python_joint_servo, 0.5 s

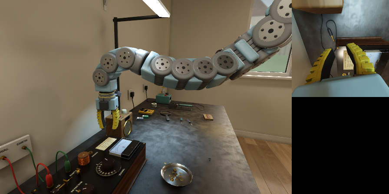R joints 5 15 -27 14 -38 -37 80, 648 292 124, 0 -2 -100, -82 -57 1, 33. Torso joints 366. Base. Camera 127 642 415, 64 -73 -24, -75 -66 1
arm.servo_j([0.081, 0.266, -0.469, 0.241, -0.661, -0.646, 1.390])
arm.gripper.move(0.033)
torso.move(0.366)
base.move(0.000, 0.000, 0.000)

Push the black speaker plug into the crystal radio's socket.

arm.servo_j([0.079, 0.349, -0.354, 0.105, -0.334, -0.525, 1.440])
arm.gripper.move(0.019)
